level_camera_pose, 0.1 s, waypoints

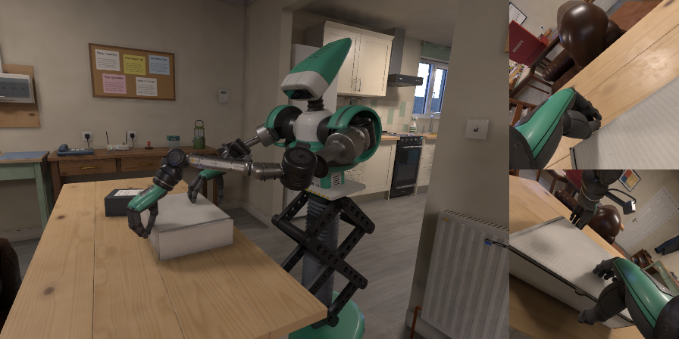R -159 315 947, -16 98 -9, -85 -18 -49, 82, tips 15 -2 125, 21 96 126, 4 95 125, -12 96 121, -27 94 107. L -293 340 731, 5 100 2, 88 -5 47, 0, tips 14 -41 124, 21 -51 126, 4 -49 125, -13 -51 122, -28 -53 109. Base. Camera 1205, 1 21 98, 100 -3 0
R460579487484598491415482451082t500500500i500500500m500500500r500500500l500500500 L427585433505600502588495547000t500500500i500500500m500500500r500500500l500500500 B500500500

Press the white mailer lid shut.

R460580487484598491415482451081m500497501l499503499 L426585433505600502587495548000t500497499i500502499m500500499r500499500
